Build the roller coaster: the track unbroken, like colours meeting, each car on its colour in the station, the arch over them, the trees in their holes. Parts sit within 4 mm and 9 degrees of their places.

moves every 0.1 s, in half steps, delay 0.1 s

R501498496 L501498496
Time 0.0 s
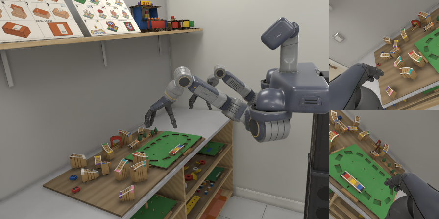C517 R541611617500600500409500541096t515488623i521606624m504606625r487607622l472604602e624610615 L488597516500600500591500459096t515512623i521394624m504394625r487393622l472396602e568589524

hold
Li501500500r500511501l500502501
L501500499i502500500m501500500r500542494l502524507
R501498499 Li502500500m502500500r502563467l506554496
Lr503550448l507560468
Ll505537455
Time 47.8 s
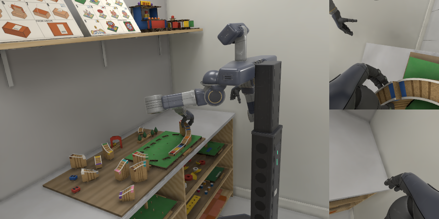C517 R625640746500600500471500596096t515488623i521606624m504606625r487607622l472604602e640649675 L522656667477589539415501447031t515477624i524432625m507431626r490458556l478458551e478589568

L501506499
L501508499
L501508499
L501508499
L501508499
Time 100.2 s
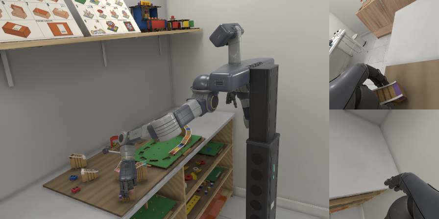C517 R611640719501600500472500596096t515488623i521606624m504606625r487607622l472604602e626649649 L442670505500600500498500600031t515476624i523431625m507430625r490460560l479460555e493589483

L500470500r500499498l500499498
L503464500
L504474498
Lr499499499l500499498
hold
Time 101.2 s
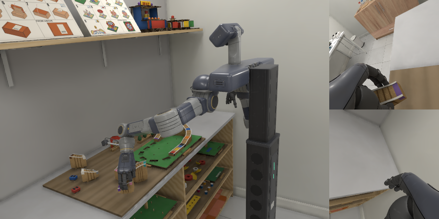C517 R611640719501600500472500596096t515488623i521606624m504606625r487607622l472604602e626649649 L442659505500600504502496600031t515476624i523431625m507430625r490458556l478459551e496584481

Re500500500 L499434501525518499500e544466475
L496428513527524497500e539470481
L490426532525528496500e521470492
L486434552520530496500e496480504
L481450575510534498500e471484517
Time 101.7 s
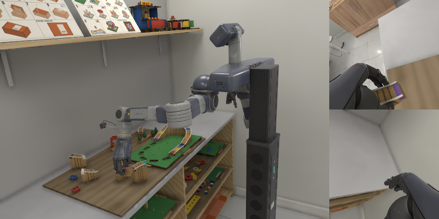C517 R611640719501600500472500596096t515488623i521606624m504606625r487607622l472604602e626649649 L440640511506596526522474594031t515476624i523431625m507430625r490458556l478459551e505574476

L479470592504536498500e453486528
L480490597501536501500
L484504596501536501500
L488510591501536501500
L492512587500536500500e452506538
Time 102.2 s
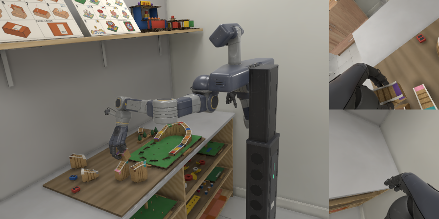C517 R611640719501600500472500596096t515488623i521606624m504606625r487607622l472604602e626649649 L435636536516596525552471580031t515476624i523431625m507430625r490458556l478459551e493573483

L495512584500538500500e454502542
L497512584501538501500e460508539
L500512584501536501500e462510539
L502512582501536501500e461510546
L503512581501536501500e464512546
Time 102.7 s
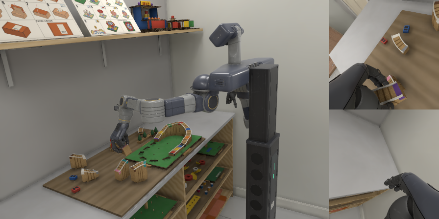C517 R611640719501600500472500596096t515488623i521606624m504606625r487607622l472604602e626649648 L434640559523596518577471556031t515476624i523431625m507430625r490458556l478459551e481575494

L506510580501536501500e467510546
L511510580501536501500e470508546
L514512580501536501500e470510551
L514512580501536501500e472512553
L516512581501536501500e474510552
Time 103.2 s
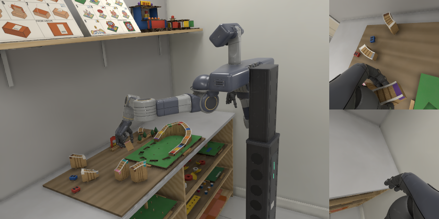C517 R611640719501600500472500596096t515488623i521606624m504606625r487607622l472604602e626649648 L436643582527596510592471526031t515476624i523431625m507430625r490458556l478459551e472577507

L521512581500538500500e476508557
L523512582500538500500
L526510585501536501500
L530512586501536501500
L536512589501536501500e484508566
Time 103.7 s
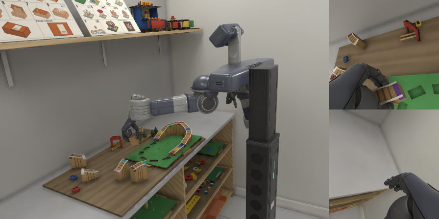C517 R611640719501600500472500596096t515488623i521606624m504606625r487607622l472604602e626649649 L442647605529596499595471492031t515476624i523431625m507430625r490458556l478459551e466580523

L540514590503536503500e490506569
L544516588503534508500e492510571
Re502504504 L547518585505530515500e496514564
L545520575510526522500e500514554
L546522566513524525500e502516545
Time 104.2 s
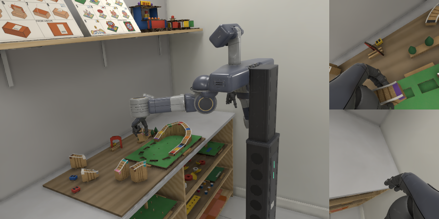C517 R611640719501600500472500596096t515488623i521606624m504606625r487607622l472604602e626650649 L453652630519598494590480461031t515476624i523431625m507430625r490458556l478459551e463583542

Re500502503 L543528554515520525500e502518540
L539532546514516523500
L533534538511510515500
L527536530
L516530515501502501500
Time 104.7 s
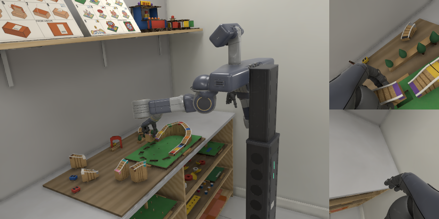C517 R611640719501600500472500596096t515488623i521606624m504606625r487607622l472604602e626649649 L463661644501600503585501447031t515476624i523431625m507430625r490458556l478459551e464589553

L509520505
L503510500
hold
hold
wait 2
L503500500
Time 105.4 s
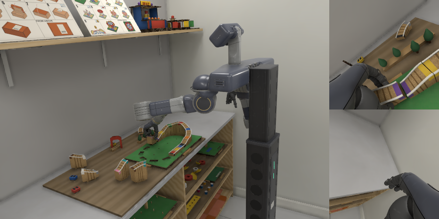C517 R611640719500600500472500596096t515488623i521606624m504606625r487607622l472604602e626649649 L465665645500600503585501447031t515476624i523431625m507430625r490458556l478459551e465593556

hold
L503502500
L500504500e500498503
L500506497e500496503
L500508497
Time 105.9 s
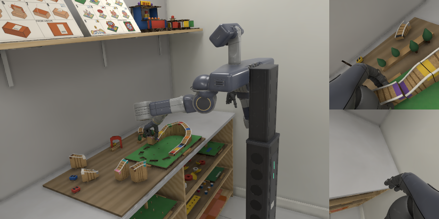C517 R611640719500600500472500596096t515488623i521606624m504606625r487607622l472604602e626649649 L465666646500600503584501446031t515476624i523431625m507430625r490458556l478459551e465593557

L501508499
L501508499
L500508497
L500508497
hold
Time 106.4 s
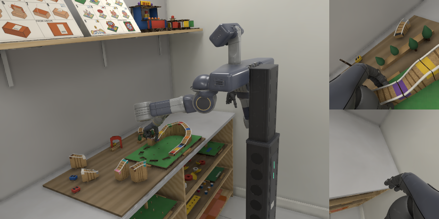C517 R611640719500600500472500596096t515488623i521606624m504606625r487607622l472604602e626649648 L465668646500600503585501447031t515476624i523431625m507430625r490458556l478459551e465594557

hold
Lt500491499i500506499m499505499r500499500
Lt500497500i500502500m500502500
Lt500501500i500499500m500499500r500501500
Lt500502500i500498500m500498500r500501500
Lt500503500i500497500m500497500
Li500497500m500497500
Li500497500r500500501l500500501
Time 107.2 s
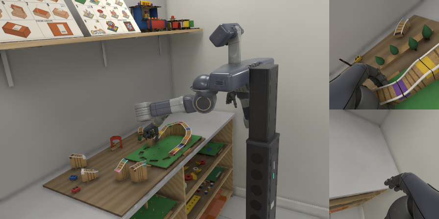C517 R611640719500600500472500596096t515488623i521606624m504606625r487607622l472604602e626649648 L465668646500600503585501447037t514480624i524428626m506428625r490458556l478459551e466594557

L501498499r500500503l500501503
Lm500499500r500501503l501503504
Lr500501507l501502505
L500496497t501504500i500497500m500496500l500501503
L500482497l500500502
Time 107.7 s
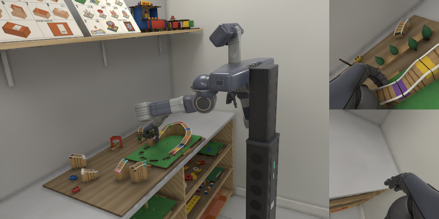C517 R611640719500600500472500596096t515488623i521606624m504606625r487607622l472604602e626649648 L465668646500600503585501447040t514481624i524425626m506425625r490459562l479461556e466594557

L501466499r500500502l500500502
L501448499t500501500r500500502e496470499
L500434497l501500502e494460495
L500428497e495462493
L500432497e497464495
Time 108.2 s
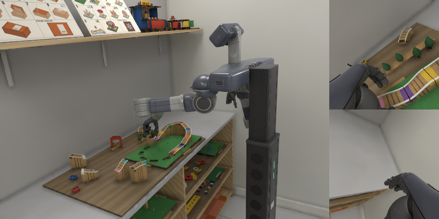C517 R611640719500600500472500596096t515488623i521606624m504606625r487607622l472604602e626649648 L465656646500600503585502447047t515484624i524423626m507422625r490459566l479461559e465588556

L500444497l500500501e499470499
L501458499e497480497
L501478499e500490500
L501492499
hold
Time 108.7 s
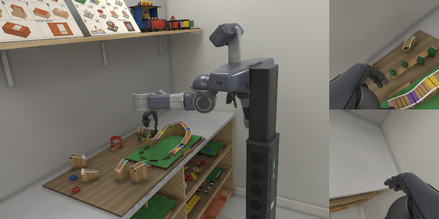C517 R611640719500600500472500596096t515488623i521606624m504606625r487607622l472604602e626649648 L465645646500600503585501447047t515484624i524423626m507422625r490459566l479461560e464581555

hold
B500501497
B499502488
B497505476
B496508463
B496510452
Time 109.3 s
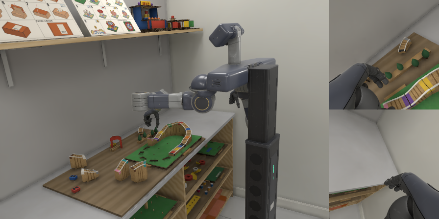C517 R618641716501600500476500597096t515488623i521606624m504606625r487607622l472604602e628649646 L469645651501600503582501442047t515484624i524423626m506422625r490459566l479461560e463581558

L500498494 B495511443
B494513435
B494515429
B494515426
B494515426
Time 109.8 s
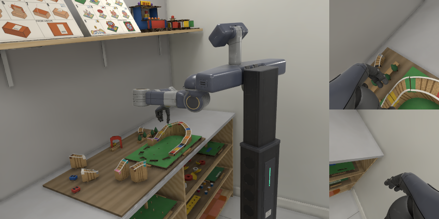C517 R650640697500600500501500600096t515488623i521606624m504606625r487607622l472604602e642649628 L489645669501600503565501424047t515484624i524423626m506422625r490459566l479461560e461581580

B494515427
B494515430
B494513436
B495511444
B496509454
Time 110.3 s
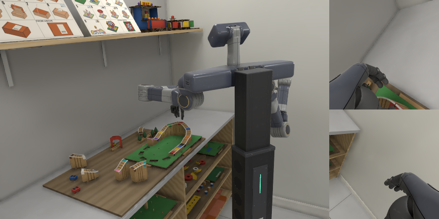C517 R678640668500600500527500596096t515488623i521606624m504606625r487607622l472604602e652649602 L515645684502600502543501410047t515484624i524423626m506422625r490459566l479461560e465581605

B497507465
B497505477
B499502489
hold
hold
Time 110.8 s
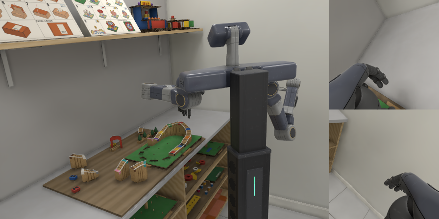C517 R686640656500600500536500593096t515488623i521606624m504606625r487607622l472604602e654649591 L526645687502600502534501406047t515484624i524423626m506422625r490459566l479461560e469581616

hold
hold
hold
L487492499500496500500t500503500i500497500m500497500
L473488503501492499500
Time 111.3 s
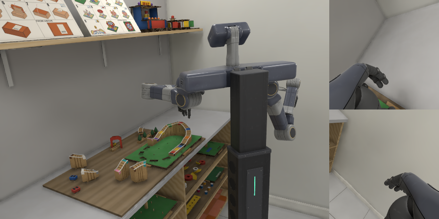C517 R686640656500600500536500593096t515488623i521606624m504606625r487607622l472604602e654649591 L525644687502600502535501406047t515484624i524422626m507422625r490459566l479461560e469581616

L454492507501488499500
L435500509501482496500
L419506513503474494500e478504477
L407510516503468494500e481502480
L407512516504464496500
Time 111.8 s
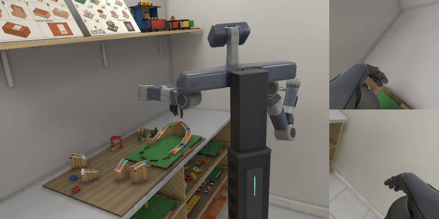C517 R686640656500600500536500593096t515488623i521606624m504606625r487607622l472604602e654649591 L509644691505600504551501414053t515487624i524420626m507419625r490459566l479461560e464581611

L412516515504464496500
L416514513504464496500
L419514513504464496500e495510493
L421514513504466496500e500504500
L421514513505466497500
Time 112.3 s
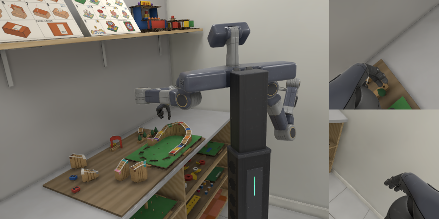C517 R686640656500600500536500593096t515488623i521606624m504606625r487607622l472604602e655649591 L485648696508599510577500436053t515487624i524420626m507419625r490459566l479461560e461585607

L421514513505464497500
L421514513505464497500
L419514513504464498500
L414514515506464500500e514510515
L410518516507466498500e517508520
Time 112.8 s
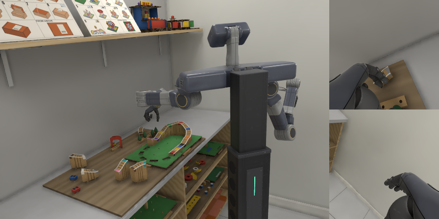C517 R686640656500600500536500593096t515488623i521606624m504606625r487607622l472604602e654649591 L463653700506598516594500466053t515487624i524420626m507419625r490459566l479461560e462589607

L409522515506468500500
L420526511506472500500
L437526510504480501500
L459524506503488500500
L478520504
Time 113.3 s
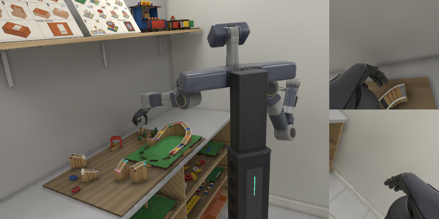C517 R686640656500600500536500593096t515488623i521606624m504606625r487607622l472604602e654649591 L441660705502598521600500490053t515487624i524420626m507419625r490459566l479461560e467594612

L490512499
hold
L500498497
hold
L501500499
L500512500
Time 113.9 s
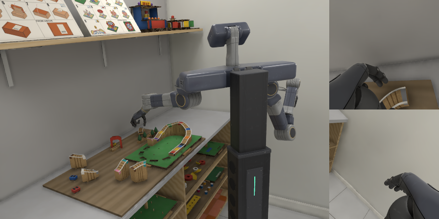C517 R686640656500600500536500593096t515488623i521606624m504606625r487607622l472604602e654649591 L439662705502598522600500491053t515487624i524420626m507419625r490459566l479461560e469596614

L500524503
L500538500
L501546499t500495500i500505500m500504500
L500536497t500487500i500512500m500512500
L500522497i500512500m500512500
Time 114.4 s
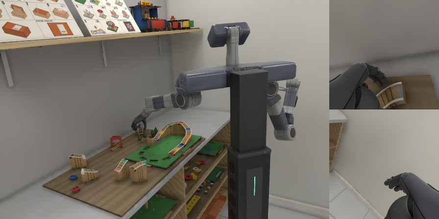C517 R686640656500600500536500593096t515488623i521606624m504606625r487607622l472604602e654649591 L439671706502598522600499491048t515484625i524423626m507421625r490459566l479461560e473600616

Lt500490500i500507500m500511500
L501502496t500501500m500501500
Lt500495499i499504499m500502499r500500499l500500499
Lt501488497i499506498m499504498r500500497l501500497
Lt501485496i499507498m499506498
Lr500500497l501499497
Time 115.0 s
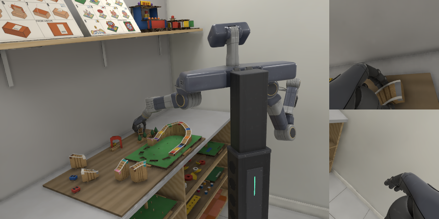C517 R686640656500600500536500593096t515488623i521606624m504606625r487607622l472604602e654649591 L439673706502597522600500491032t515478625i524431626m506430625r490459565l479461558e474602616

Lt501485497i499509498m500507498r500500497l501500497
L500498497r500500497l500500498
L500494497r500500497l500500498
L500484497
L500470497r500499497l500499498
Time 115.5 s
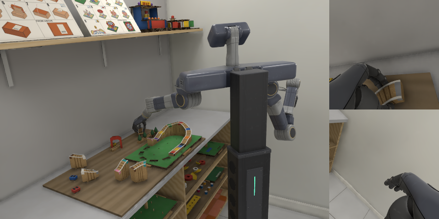C517 R686640656500600500536500593096t515488623i521606624m504606625r487607622l472604602e654649591 L439673706502598522600500491031t515477624i524431625m506431625r490460560l479461554e474602616

L500462497e490476499
L500472497
Lr499499498l500499499
hold
hold
L500486497500506500500
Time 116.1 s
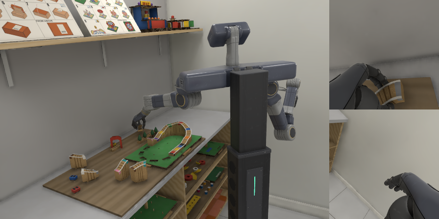C517 R686640656500600500536500593096t515488623i521606624m504606625r487607622l472604602e654649591 L439667706502598522600500491031t515477624i524431625m506431625r490458556l478459552e471598615

L501472496499514501500
L504460490496520502500
L505456483494526500500
L507454477494532500500
L511458470493534502500
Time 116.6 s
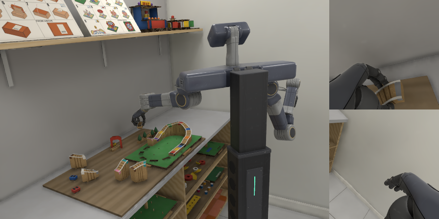C517 R686640656500600500536500593096t515488623i521606624m504606625r487607622l472604602e654649591 L440659704504598519597500477031t515477624i524431625m506431625r490458556l478459551e465594610

L513464461495536503500e459474453
L515472457496536502500
L516480455496536502500
L519486455496538502500
L517488457497538500500
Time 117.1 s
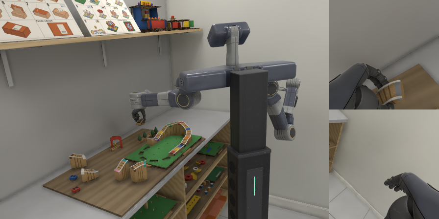C517 R686640656500600500536500593096t515488623i521606624m504606625r487607622l472604602e654649591 L444651694507599512584500446031t515477624i524431625m506431625r490458556l478459551e454589595

L515490457499536499500
L515494457500536500500e482496449
L516498458500538500500e484496448
L516498458500538500500e487500448
L516498458500536500500
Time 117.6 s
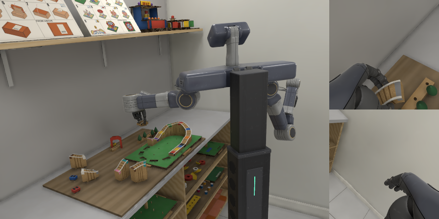C517 R686640656500600500536500593096t515488623i521606624m504606625r487607622l472604602e654649591 L448649682509599507560500420031t515477624i524431625m506431625r490458556l478459551e448588579

L515498460499536499500
L516498461499538499500
L515498462501538499500
L513498461501536499500
L513500461500536500500e501514469
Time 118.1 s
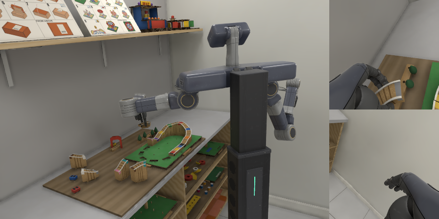C517 R686640656500600500536500593096t515488623i521606624m504606625r487607622l472604602e655649591 L452649671512599504528500404031t515477624i524431625m506431625r490458556l478459551e446590566

L515498462500538500500e501512474
L515498462500538500500
L515500462500538500500
L515498462499538501500
L515498462499536501500
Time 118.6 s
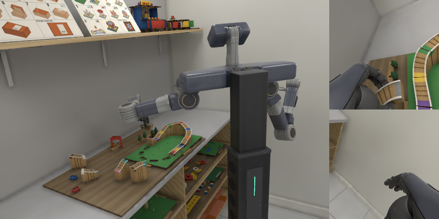C517 R686640656500600500536500593096t515488623i521606624m504606625r487607622l472604602e654649591 L456649661512599500493501400031t515477624i524431625m506431625r490458556l478459551e447595558

L514498464500536500500
L514500464500538500500e503508494
L514500464499538499500e501504496
L515498462499538499500e501506499
L516498464500536500500e501506499
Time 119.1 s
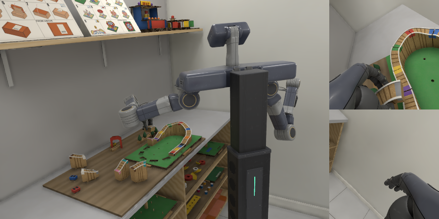C517 R686640656501600500536500593096t515488623i521606624m504606625r487607622l472604602e654649591 L460649651511599495459500409031t515477624i524431625m506431625r490458556l478459551e448598554

L515498465500536500500e501502499
L514498464500538500500
L514498464500538500500
L515498462500536500500
L515498462500536500500
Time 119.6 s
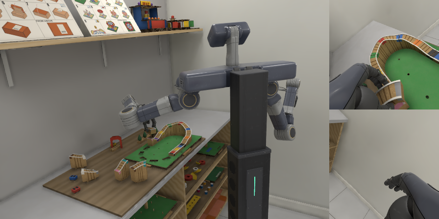C517 R686640656501600500536500593096t515488623i521606624m504606625r487607622l472604602e654649591 L463648641509599492429500429031t515477624i524431625m506431625r490458556l478459551e448600553

L516498464499536499500e497494503
L516498464499536499500e496488504
L515500462499538501500e499496504
L515498462499538501500e500500503
L515498462500536500500e499496501
